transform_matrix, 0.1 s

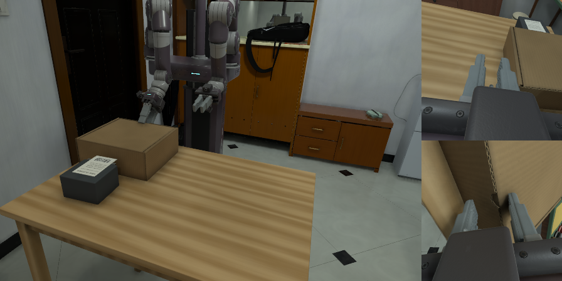R 465 -10 97, 69 0 -72, 72 1 69, 45. L 431 211 187, 97 1 -25, 0 -100 -1, 20. Base. Camera 1381 616 510, -86 -32 -41, -36 93 4
right matrix: -0.010 0.724 0.690 0.465 1.000 0.013 0.001 -0.010 -0.008 0.690 -0.724 0.097; gripper: 0.045
left matrix: 0.250 0.004 0.968 0.431 -0.004 -1.000 0.006 0.211 0.968 -0.006 -0.250 0.187; gripper: 0.020
base: 0.000 0.000 0.000

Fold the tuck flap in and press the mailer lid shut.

right matrix: -0.010 0.725 0.689 0.465 1.000 0.013 0.001 -0.010 -0.009 0.689 -0.725 0.096
left matrix: 0.250 0.004 0.968 0.431 -0.004 -1.000 0.006 0.212 0.968 -0.005 -0.250 0.187
